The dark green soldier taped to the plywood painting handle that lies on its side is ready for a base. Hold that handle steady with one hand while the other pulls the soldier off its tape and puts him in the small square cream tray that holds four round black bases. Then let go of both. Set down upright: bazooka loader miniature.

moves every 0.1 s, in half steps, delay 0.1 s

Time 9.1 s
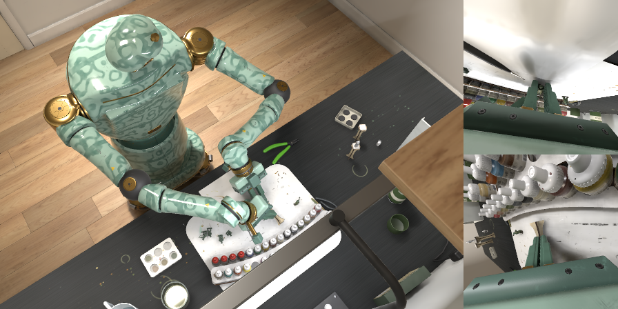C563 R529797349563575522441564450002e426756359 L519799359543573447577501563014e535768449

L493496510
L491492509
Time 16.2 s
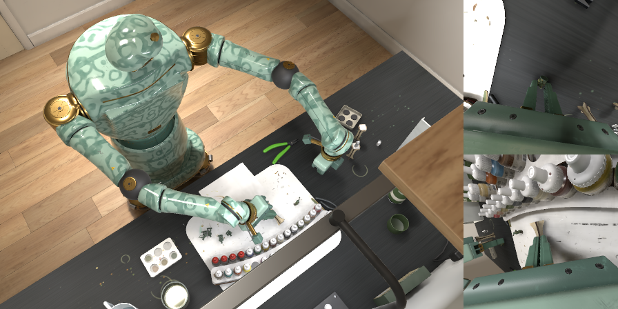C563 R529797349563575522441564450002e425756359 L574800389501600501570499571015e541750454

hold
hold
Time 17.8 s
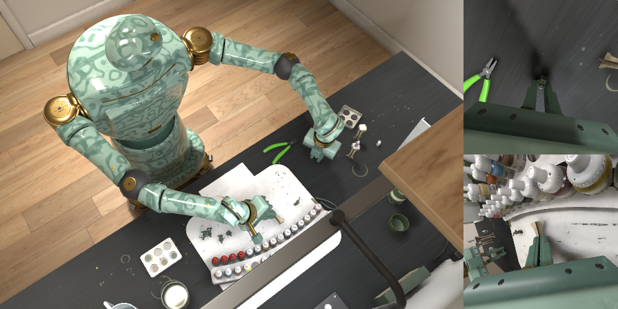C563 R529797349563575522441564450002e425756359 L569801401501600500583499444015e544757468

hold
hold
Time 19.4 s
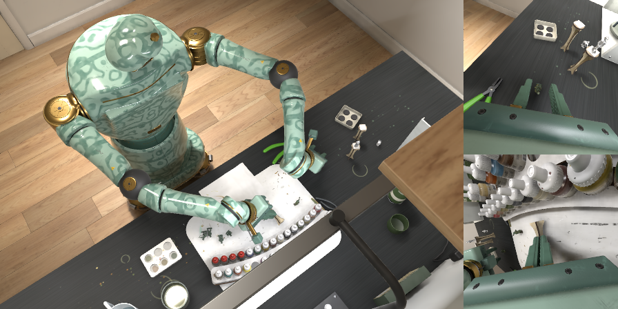C563 R529797349563575522441564450002e425756359 L570793403553566554572499431036e537740445

L500496502506502494500
hold
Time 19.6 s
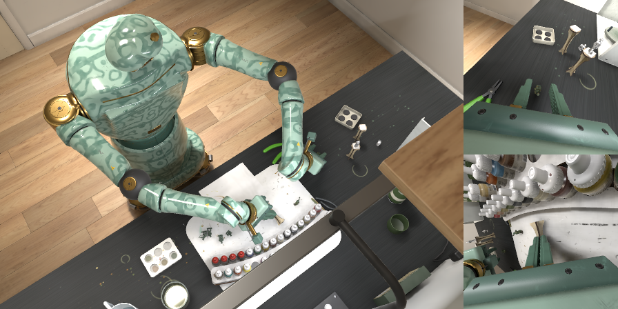C563 R529796349563575522441564450002e426756359 L571792403555562556572499430036e536739443

hold
hold
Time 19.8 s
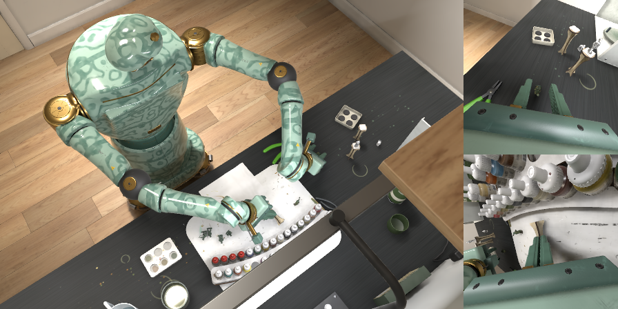C563 R529797349563575522441564450002e426756359 L571792403555562556571499430036e536739443

L500512504498500502497
L500526504496500504500
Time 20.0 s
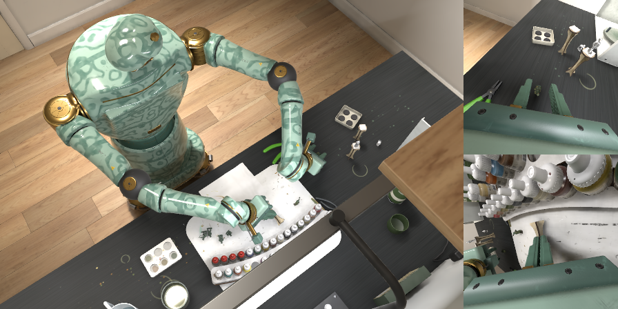C563 R529797349563575522441564450002e426756359 L571792403555562556571499430036e536739443

L502530504496500504497
L502524504496502504500
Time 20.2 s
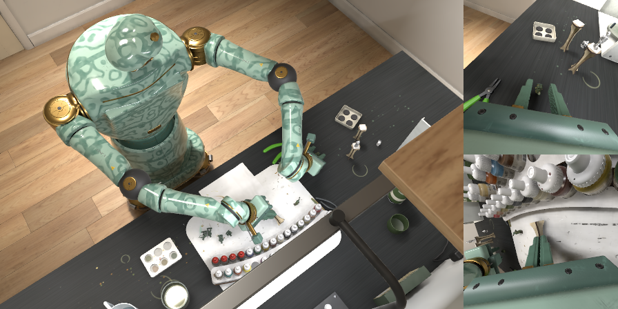C563 R529797349563575522441564450002e425756359 L571796404554564555571499430030e536741444

L500520504496502502497
L498512502498500500500
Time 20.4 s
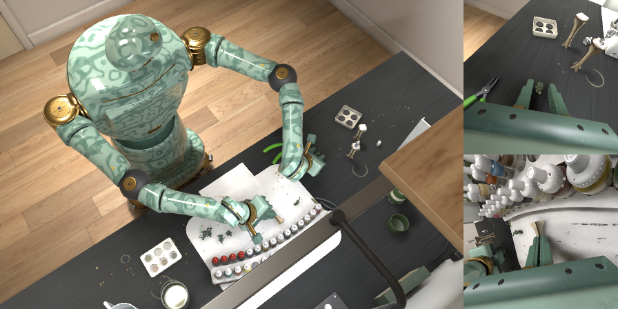C563 R529797349563575522441564450002e426756359 L571798404554565553571499429027e537743445

L498508502500500500497
hold
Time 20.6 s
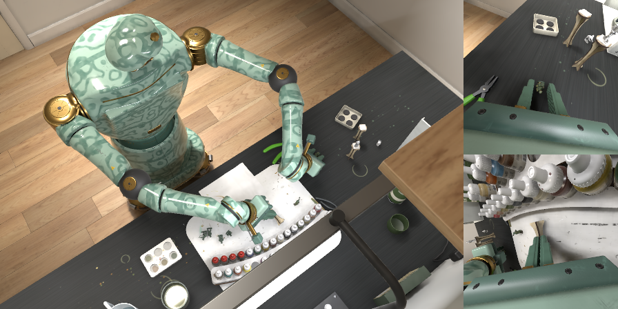C563 R529797349563575522441564450002e425756359 L571800404554565553571499430024e537744445

hold
L500498500500500500497
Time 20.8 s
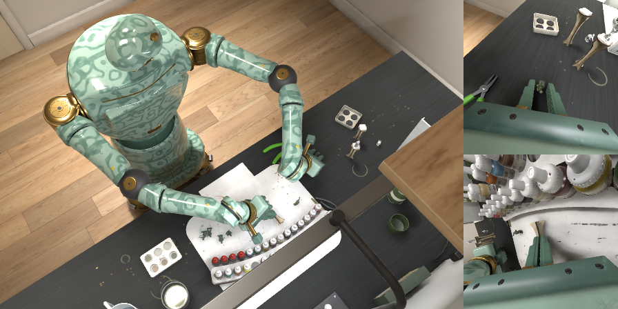C563 R529797349563575522441564450002e425756359 L571800404554565553571499429024e537744445

hold
L500498500500500500497
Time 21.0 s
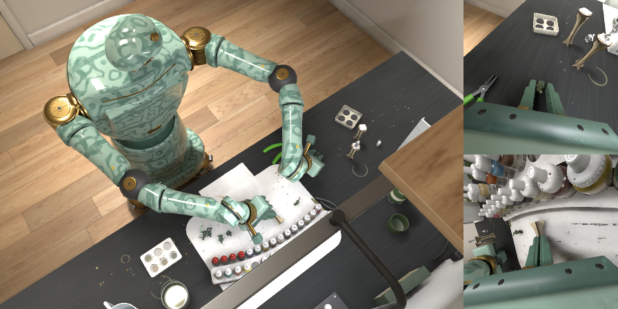C563 R529797349563575522441564450002e426756359 L571800404554565553571499429021e537745445

hold
L498498502500500500497
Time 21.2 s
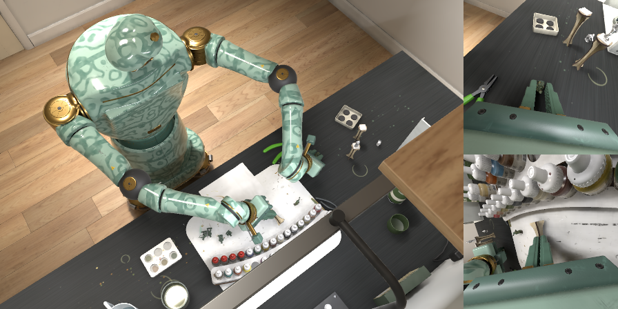C563 R529797349563575522441564450002e426756359 L571800404554565553571499429018e537745445

hold
L500498502500500500497
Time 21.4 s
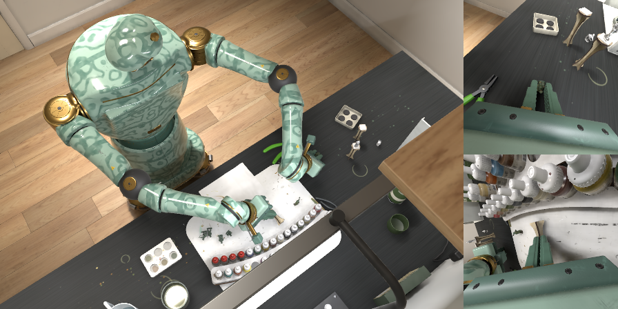C563 R529797349563575522441564450002e426756359 L571800404554565553571499429015e537745445

hold
L498500500500500500497
